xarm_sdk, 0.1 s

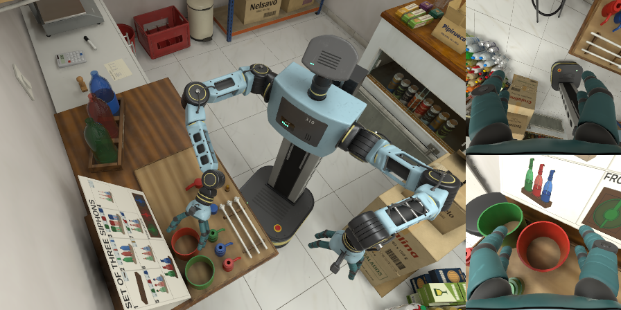R 669 -56 108, 80 16 -58, 20 -98 0, 108, tips 18 -62 131, 19 62 131, -19 62 131, -19 -62 131. L 465 348 289, 0 0 -100, 0 -100 0, 112, tips 19 66 131, 19 -66 131, -19 -66 131, -19 66 131. Base. Camera 867 230 1165, -45 -31 -84, -64 76 7
right.set_servo_cartesian([668.8, -56.2, 108.3, 180.0, -54.8, 11.6])
right.set_gripper_position(819)
right.move_thumb(18.5, -61.9, 131.2)
right.move_index(18.6, 61.9, 131.1)
right.move_middle(-18.6, 61.7, 131.0)
right.move_ring(-18.6, -62.4, 130.9)
left.set_servo_cartesian([464.8, 347.7, 289.4, 179.9, 0.1, 0.1])
left.set_gripper_position(850)
left.move_thumb(18.6, 66.1, 131.0)
left.move_index(18.6, -66.1, 131.0)
left.move_middle(-18.6, -66.1, 131.0)
left.move_ring(-18.6, 66.1, 131.0)
base.move(0.0, 0.0, 0.0)

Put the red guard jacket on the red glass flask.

right.set_servo_cartesian([668.3, -56.3, 71.5, 180.0, -54.8, 11.6])
right.move_thumb(18.4, -62.2, 130.8)
right.move_index(18.6, 61.7, 131.2)
right.move_middle(-18.6, 61.2, 131.1)
left.set_servo_cartesian([465.1, 347.7, 289.2, 179.9, 0.1, 0.1])
base.move(0.0, -0.1, 0.0)
